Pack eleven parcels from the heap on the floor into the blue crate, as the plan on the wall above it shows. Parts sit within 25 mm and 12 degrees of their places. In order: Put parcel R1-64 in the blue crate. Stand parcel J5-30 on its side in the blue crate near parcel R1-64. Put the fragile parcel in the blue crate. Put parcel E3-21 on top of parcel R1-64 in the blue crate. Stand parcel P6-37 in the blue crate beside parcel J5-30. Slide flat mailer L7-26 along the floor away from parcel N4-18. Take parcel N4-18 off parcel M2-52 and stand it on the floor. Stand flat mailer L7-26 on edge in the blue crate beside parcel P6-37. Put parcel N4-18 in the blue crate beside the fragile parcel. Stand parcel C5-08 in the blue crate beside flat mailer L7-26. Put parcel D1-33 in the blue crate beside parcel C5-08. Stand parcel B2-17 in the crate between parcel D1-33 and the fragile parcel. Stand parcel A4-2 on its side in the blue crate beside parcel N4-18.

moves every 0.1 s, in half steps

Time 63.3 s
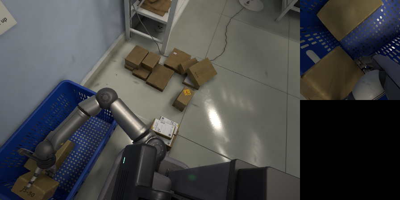C563 R399702246456536418514593533081t512487602i518592603m503589606r490589602e471647321

R505580497
R507600494499500502500
R507616494
R509622494499502502500
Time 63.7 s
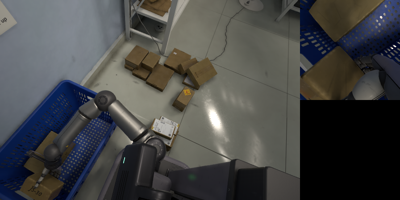C563 R400717246456535417513594532081t512487602i518592603m503589606r490589602e468654321

R507622496
R505620497
R503614497
R500610500
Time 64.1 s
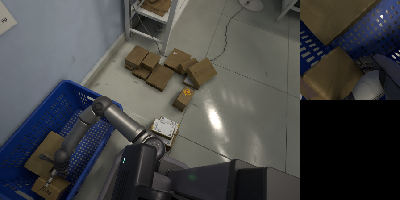C563 R401737245455534417513594532081t512487602i518592603m503589606r490589602e464663318

R498604500
R499598502i500485504r500493502
R498582500
R499566502
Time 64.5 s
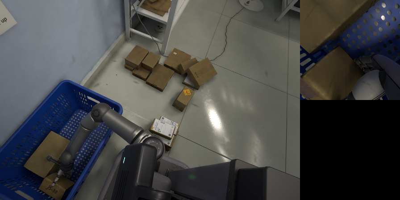C563 R400753245455534417513594532081t512487602i518592603m503589606r490589603e462673315

R499550502
R497540503
R498526500
R498512500
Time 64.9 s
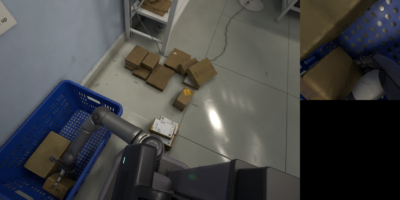C563 R400761245455534418513594532081t512487602i518592603m503589606r490589603e461679314

hold
hold
hold
R503498505t499508502i500493502m500495500r500497501
R505496511t499500500i500500501m500500501r500500501
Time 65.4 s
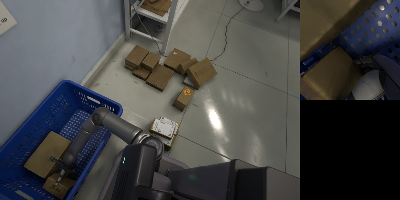C563 R400761246455534418513594532081t513487602i518592603m503589606r490589603e462679314

R508496515t500498499i500501499m500501499r500501499
R509496518t500498499i500501499m500502499r500502498
R509496518t500498499i500501498m500503497r500503498
R509496520t500494497i500507495m500508495r500507496
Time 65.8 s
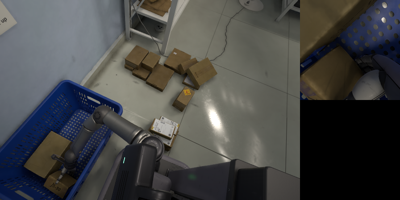C563 R401761248455534418513594532081t513484601i518595601m503592605r489592601e463678316

R514494530t500495497m500507495
R518492539t500498498i500504498r500503498
R517482533t500501500i500498502r500501499
R511476520t500502501i500496503
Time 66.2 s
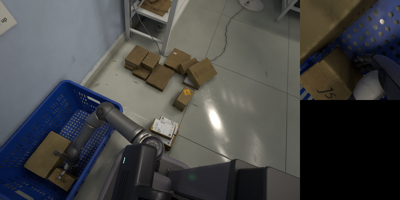C563 R404760253455534418513594532081t513480598i518600597m503599600r489597598e466677320

R502478500m500498501
R492486484i500498501
R486494470t500501500
R485498467
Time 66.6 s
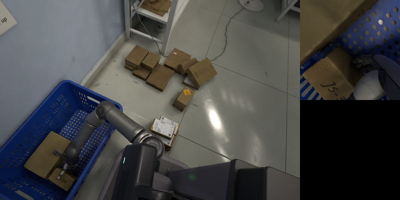C563 R403757252455534418513594532081t513481599i518597600m503597601r489598598e466676320

R489498474
R495496487
R504486507
R510474522
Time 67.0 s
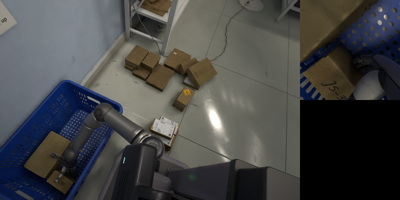C563 R402757249455534418513594532081t513482599i518597600m503597601r489598598e464675318

R513462528
R512452524
R509434518
R507416511
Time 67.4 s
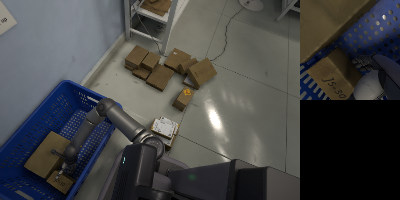C563 R404750254455534418513594532081t513482599i518597600m503597601r489598598e468670322

R504402507
R503400505
R503412503
R504430501
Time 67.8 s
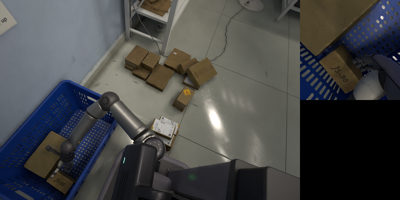C563 R404734255455534418513594532081t513482599i518597600m503597601r489598598e472662326

R502454501
hold
hold
hold
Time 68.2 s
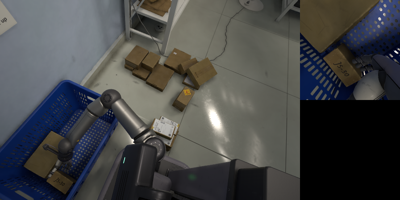C563 R405729255455534418513594532081t513482599i518597600m503597601r489598598e473659327

hold
R502480516500502502500m500501500
R507458535502506501500
R511440567507510502500
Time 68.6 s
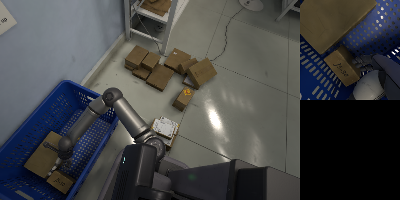C563 R405725258453534419513594532081t513482599i518597600m503598601r489598598e475658328

R515432593509516504500
R521434614513520503500
R524438626513522503500
R528444633515524502500
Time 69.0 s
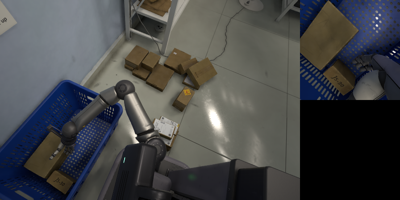C563 R408715277444539427515592537081t513482599i518597600m503598601r489598598e488652335

R530450635515526500500
R534452634515528500500
R536454633515528500500
R540456632515530500500
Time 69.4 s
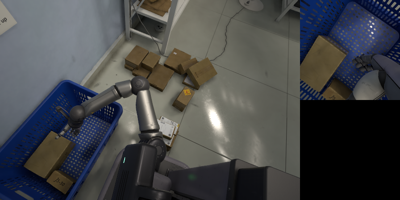C563 R413707300433544440521589542081t513482599i518597600m503598601r489598598e504651341

R542456632516530500500
R548458630516532498500
R549456630516532498500
R555458628516534496500
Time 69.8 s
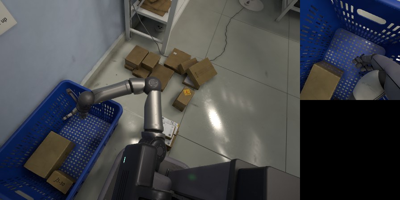C563 R420700322424549456529585545081t513482599i518597600m503598601r489598598e519654343

R559458627513534495500
R563462626513534493500
R568466623513534493500
R576474619512536489500
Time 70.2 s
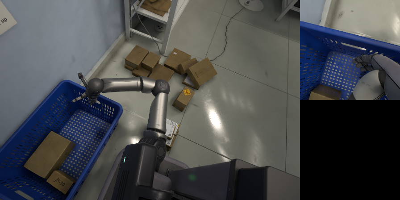C563 R431695343420554475540580544081t513482599i518597600m503598601r489598598e529659343

R581484618509536487500
R586502612506536484500
R591520607504536483500
R595540598499534482500
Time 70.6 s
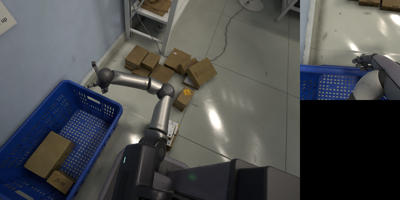C563 R445696362422562493555575537081t513482599i518597600m503598601r489598598e537665342

R597554589497532480500
R601566580496532476500
R603572571494532475500
R605574564494530475500
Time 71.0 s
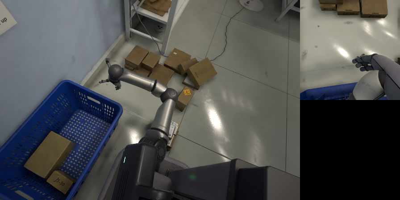C563 R462706376430571504570568524081t513482599i518597600m503598601r489598598e543673339

R608574559494530475500
R613572554494528475500
R616570551492528475500
R621566546492528475500
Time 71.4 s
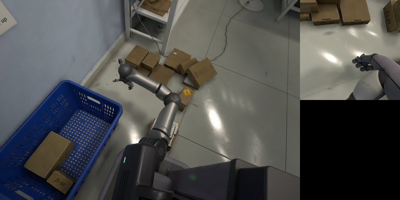C563 R480719385441580511581558509081t513482599i518597600m503598601r489598598e548678337

R624564541490528476500
R629558535489526474500e527514483
R632554531489526474500
R634548526489526474500
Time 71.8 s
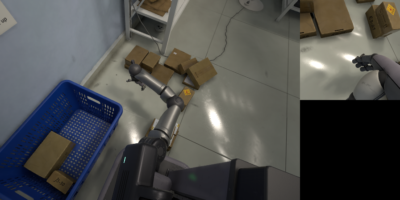C563 R502728391455588514588546493081t513482599i518597600m503598601r489598598e552682334

R636542523492526475500
R639536518490524476500
R640530516490524476500
R643524511490524476500
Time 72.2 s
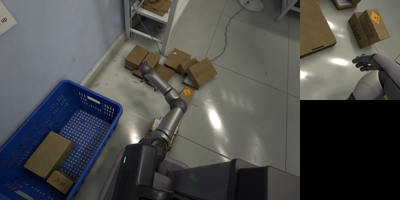C563 R525735394469594514592533478081t513482599i518597600m503598601r489598598e557683330

R644520507490524476500
R645514500490524478500
R646510498490522478500
R646506492491522480500
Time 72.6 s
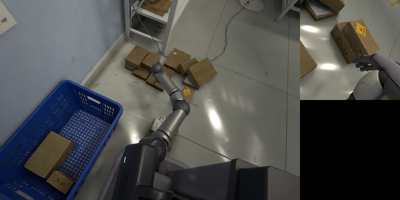C563 R549737395482598511591521465081t513482599i518597600m503598601r489598598e560684328

R647502487491520482500
R645498480489522482500
R642494472490522484500
R639490463488522485500
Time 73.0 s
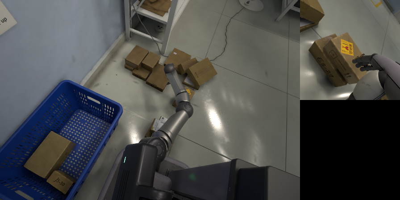C563 R573737391492599507588510453081t513482599i518597600m503598601r489598598e564682325

R631486456486522487500
R609482458487518489500
R583484462490516492500
R551488475494510493500
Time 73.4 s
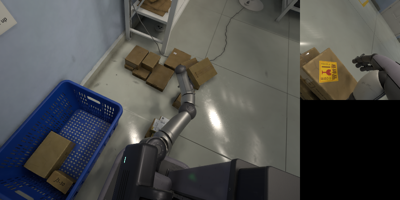C563 R591735385498600500582502443081t513482599i518597600m503598601r489598598e567681323

hold
hold
hold
hold
hold
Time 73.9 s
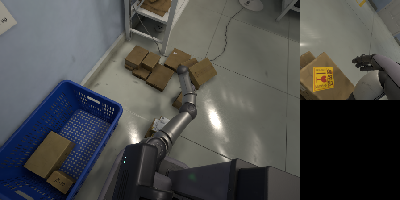C563 R593735384500600500582500442081t513482599i518597600m503598601r489598598e567680322

R504520499
R506542499
R508558498
R506562499
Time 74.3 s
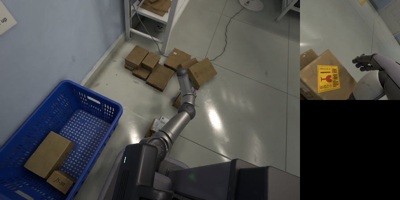C563 R594741383500600500582500442081t513482599i518597600m503598601r489598598e566682323

R504558499
R502550500
R500532500
hold
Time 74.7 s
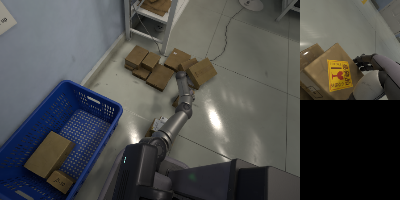C563 R594749383500600500582500442081t513482599i518597600m503598601r489598598e564685324

R500504498
hold
hold
hold
Rt500504503i500495503m500494503r500496503
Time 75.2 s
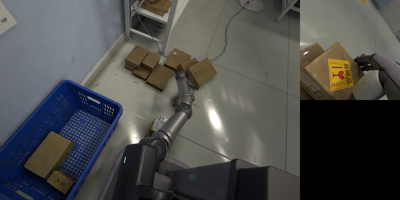C563 R594749383500600500582500442081t513482599i518597600m503598601r489598598e563686324

hold
Rt500505502i500495503m500494503r500495503
Rt500507502i500495502m500495502r500494503
Rt500503501i500495502m500495501r500494502
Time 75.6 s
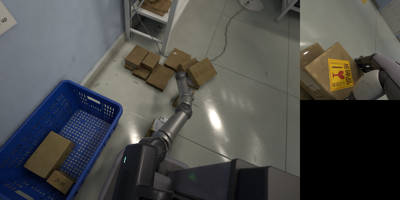C563 R594749383500600500582500442081t513487602i518591603m503590605r489591602e563686324

Rt500499500i499500500m500496501r500495501
Rt500498499i500501499m500495500r500495500
Rm500494500r500495500
Rm500494500r500495500
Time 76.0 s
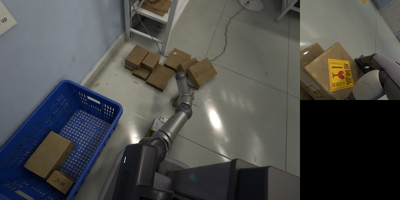C563 R594749383500600500582500442081t513486601i518591603m503584605r490585602e563686324

Ri500503499m500499500r500495500
Rt500505501i500501500m500499500r500499500
Rt500510503i500497501m500498501
Rt500513503i500493502m500496500
